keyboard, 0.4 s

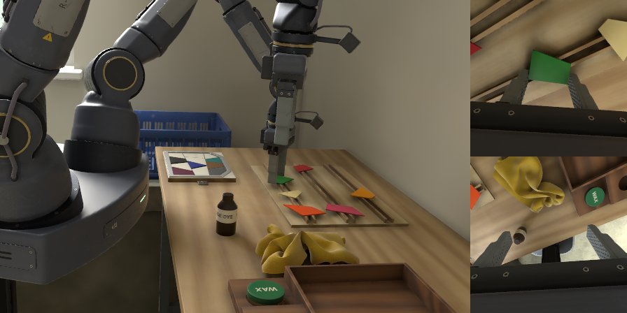R 94 198 862, 0 100 0, -17 0 -99, 110. L 131 415 1287, 0 100 0, -36 0 -93, 58. Base. Camera 1244, 2 28 96, 100 -7 0

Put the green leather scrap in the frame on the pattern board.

L> a6 r17 w5 e1 x3
